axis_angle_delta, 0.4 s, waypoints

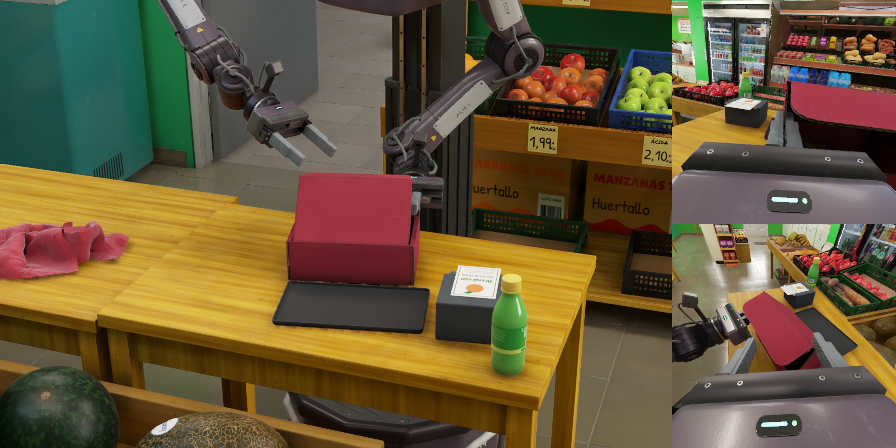R 373 122 183, -3 91 -42, 99 9 14, 81. L 315 297 108, 79 60 11, 60 -80 4, 2. Camera 1701 1429 909, -66 -62 -42, -68 73 -2

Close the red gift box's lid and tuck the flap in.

right position: 2.2 4.0 0.6; rotation: -0.52 0.07 0.85 25.2
left position: 0.0 0.1 0.0; rotation: 0.18 -0.98 -0.05 0.3; gripper: 0.0
